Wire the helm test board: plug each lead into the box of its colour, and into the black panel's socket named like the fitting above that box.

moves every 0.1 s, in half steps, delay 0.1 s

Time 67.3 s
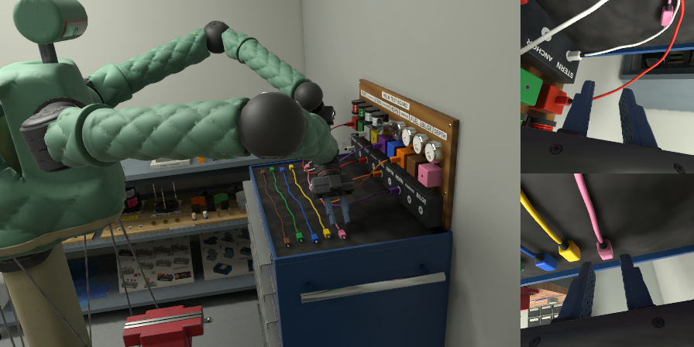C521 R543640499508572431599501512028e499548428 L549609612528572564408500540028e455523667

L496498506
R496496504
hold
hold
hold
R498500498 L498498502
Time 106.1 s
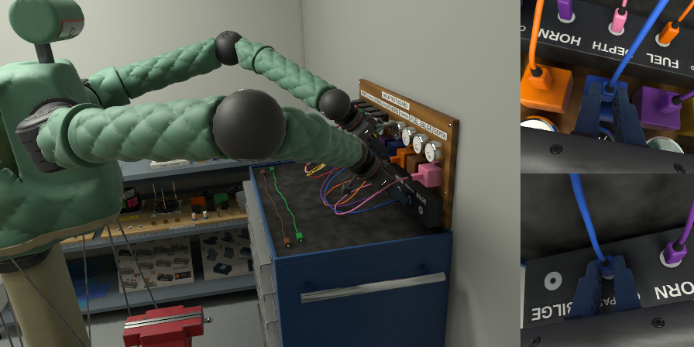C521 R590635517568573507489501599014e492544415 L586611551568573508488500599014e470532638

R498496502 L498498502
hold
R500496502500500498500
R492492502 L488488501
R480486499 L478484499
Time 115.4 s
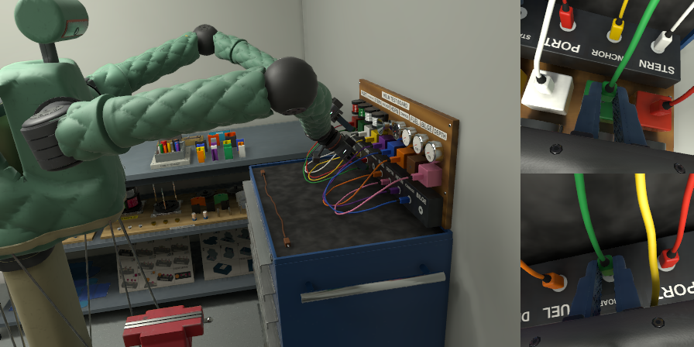C521 R577635585569572508488500599014e510539469 L573611618569572508489500599014e442525687

hold
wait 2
R498496498 L498496500
L498496498
hold
R498498498
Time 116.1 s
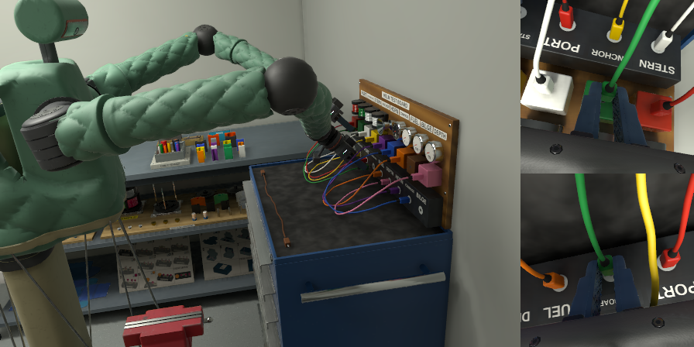C521 R577635584569572508488500599014e510539469 L574611618569572508489500599014e442525687

hold
hold
R500496500 L500496500
R504496500 L504496500
R508496500 L508496500
R512498501502500500500 L510498501
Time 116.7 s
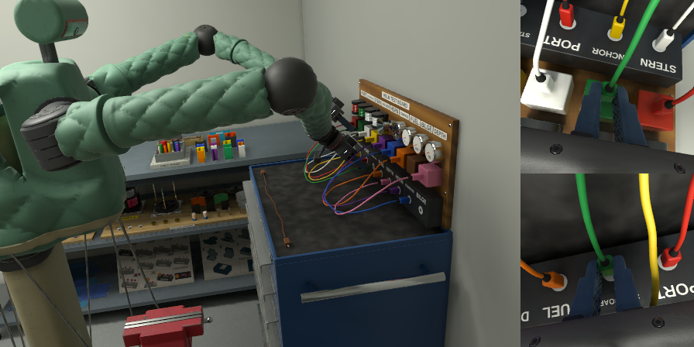C521 R579635584569572508488500599014e510539469 L575611618569572508489500599014e442526687

R514498501 L512498501
R516498501 L514498501
R518498501 L520498501
R520498501 L520500501
R522498501 L522500501
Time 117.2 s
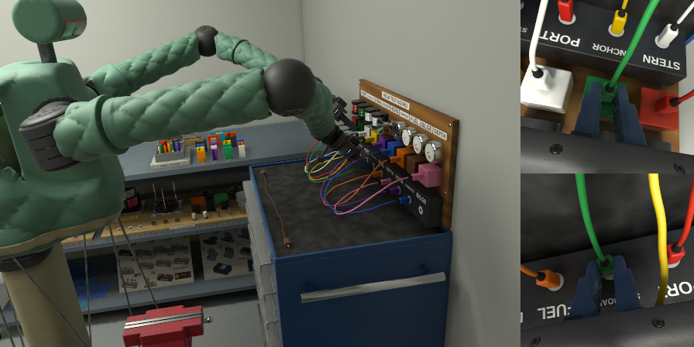C521 R581635585569572508488500599014e510540470 L578611619568573508488500599014e444527685

R522498501 L518500501
hold
hold
R506498500 L508498500e511508491
R500498500500500500511 L500498500500500498511e506500492
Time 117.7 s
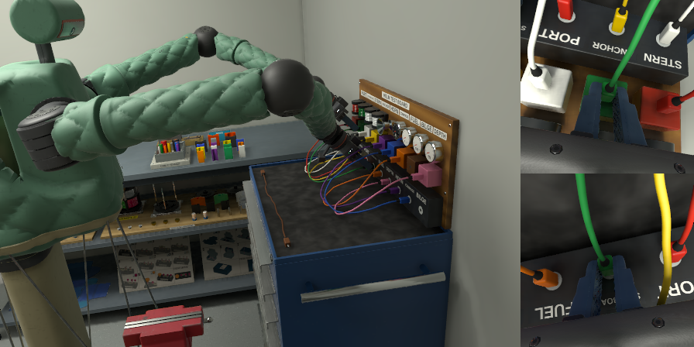C521 R582635585569572508489500599014e510541471 L578611619568573508488500599014e445527685

L498498500e506506494
R500498498
R496496498
R494494498 L492488498
R486492495 L482488497
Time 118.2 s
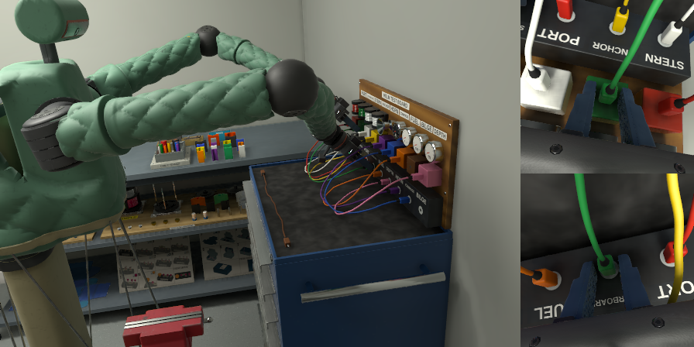C521 R582635585570571508489500599025e510540470 L578611619569572508489500599025e444526685

R474488495 L472486495
R450474493 L450476493
R430460492e494478492 L428468492e477484521
R411448487500502500500e493468486 L410470493502498500500e471482526
R401442481500506500500e491468483 L400478495500496500500e471488526
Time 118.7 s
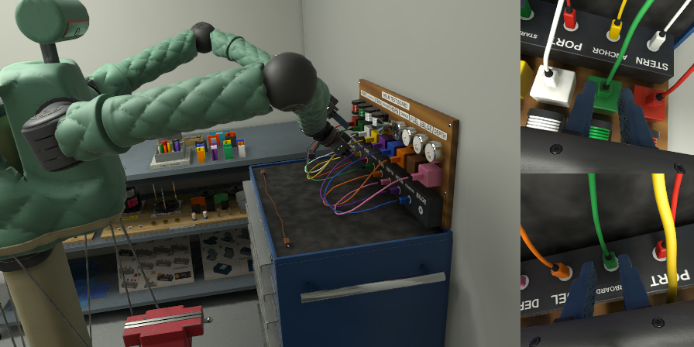C521 R569628583569572508489500599025e508534465 L564606617569572508488500599025e436521691

R410436467500514500500e491468481 L405492507500486500500e475498523
R424434454500522502500 L415498520500478500500e481500517
R443440437500532502500 L432502528500468500500
R456454424500538500503 L444500529500462502503
R461470410498542500500 L449500525500460502500
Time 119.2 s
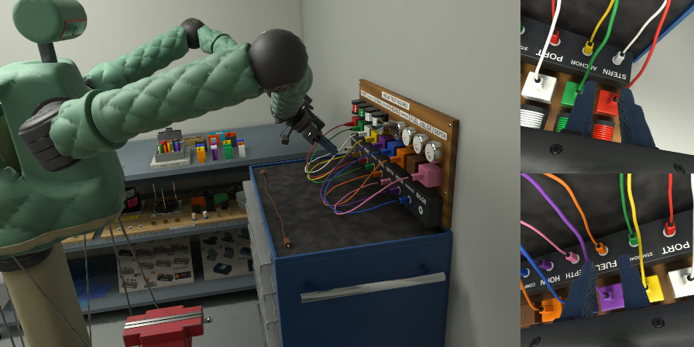C521 R550613570569572494510499599025e504524457 L544605622566572523467500594027e429519697

R459484406498542500500 L447496519502460500500e513498487
R453494399500542502500 L439496511502460500500e517496483
R446496393500542500500 L434496503500460500500e519496481
R446496389500540500500 L430498492500460500500e525500477
R446500391498540500500 L433498488500460500500e530502472
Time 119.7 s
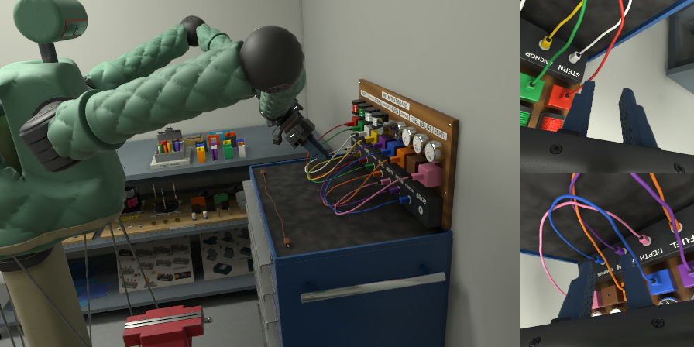C521 R537611541561572468547499588028e501523444 L527605625553572546434501575028e430516695

R446502389498540502500 L433500484502460502500e534504470
R444504389500542502500 L433504482500460502500e534508470
R444510393500542500500 L433514478500460500500e538514468
R439522397498542500500 L431526478500458500500e542524466
R439534407498542500500 L431542480500460502500e544536468
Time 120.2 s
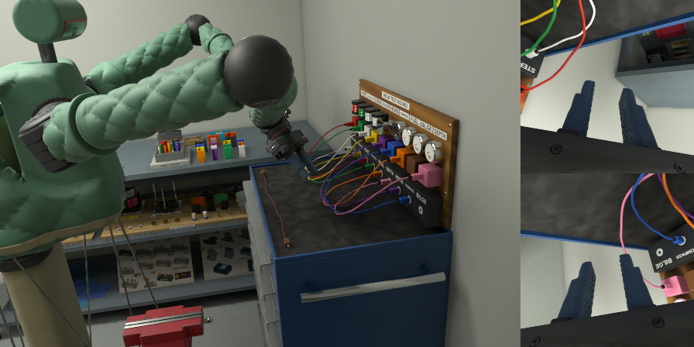C521 R522615514546572448575499566028e495527427 L510609620533572562411500546028e437517688

R440546419500542500500 L433554482500460502500e544546472
R442560431500542500500 L435574487500460500500e545562474
R445568439498542502500 L440584491500460500500e545572474
R452568453498540502500 L448586495500460500500e539576482
R460564466500540500500 L456580498500460500500e535572480
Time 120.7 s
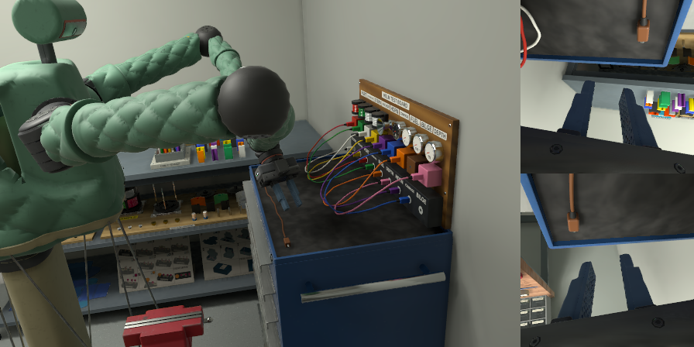C521 R510630498526572436593500537028e493538419 L496627617511572569401500516028e447531683

R471552480500538500500 L468564498500462500500
R479540489500536500500 L476550501500464500500
R486524495500528500500e511520517 L486534501500474500500
R492514500500518500500e509512515 L492520502500484500500
L496506502
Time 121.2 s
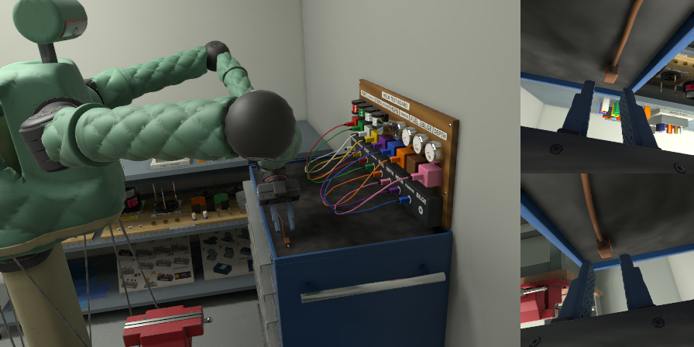C521 R506640495508572431599500511028e495545420 L492639616493571570401500489028e451542681

R496500502 L496500502498498500500
hold
hold
hold
hold
R498496502 L500498502
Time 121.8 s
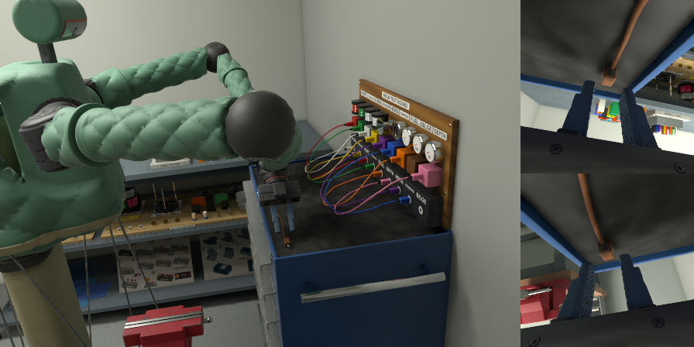C521 R506640495507572431599500510028e495546420 L492640616492572569401500488028e451543682

R498496504
hold
L496498502
hold
hold
R498500498500498500500 L496502504500502500500
